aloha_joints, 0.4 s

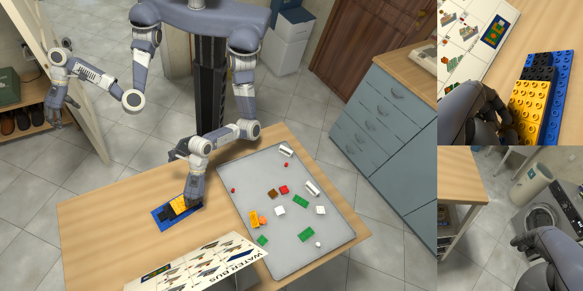R joints -8 64 65 103 -28 -108 -67, 470 -400 1041, 0 0 -100, 100 0 0, 96, tips 15 -12 123, 21 106 124, 4 106 125, -13 107 122, -28 104 102. L joints 34 32 -52 92 7 -80 33, 559 190 898, 0 0 -100, -98 -18 0, 1, tips 18 -35 107, 18 -59 108, 6 -43 74, -10 -40 66, -21 -39 60. Torso joints 620. Base. Camera 912 404 1845, -55 -18 -82, -36 93 4
[0.587, 0.565, -0.915, 1.614, 0.115, -1.392, 0.569, 0.01, 0.018, -0.035, 0.107, 0.018, -0.059, 0.108, 0.006, -0.043, 0.074, -0.010, -0.040, 0.066, -0.021, -0.039, 0.060, -0.143, 1.115, 1.127, 1.797, -0.491, -1.889, -1.169, 1.00, 0.015, -0.012, 0.123, 0.021, 0.106, 0.124, 0.004, 0.106, 0.125, -0.013, 0.107, 0.122, -0.028, 0.104, 0.102, 0.620, 0.000, 0.000, 0.000]

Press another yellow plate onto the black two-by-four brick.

[0.572, 0.557, -0.916, 1.557, 0.110, -1.378, 0.573, 0.01, 0.018, -0.035, 0.107, 0.018, -0.058, 0.108, 0.006, -0.043, 0.074, -0.010, -0.040, 0.066, -0.021, -0.039, 0.060, -0.145, 1.115, 1.126, 1.792, -0.493, -1.884, -1.165, 1.00, 0.015, -0.012, 0.123, 0.021, 0.106, 0.124, 0.004, 0.106, 0.125, -0.013, 0.107, 0.122, -0.028, 0.104, 0.102, 0.620, 0.000, 0.000, 0.000]
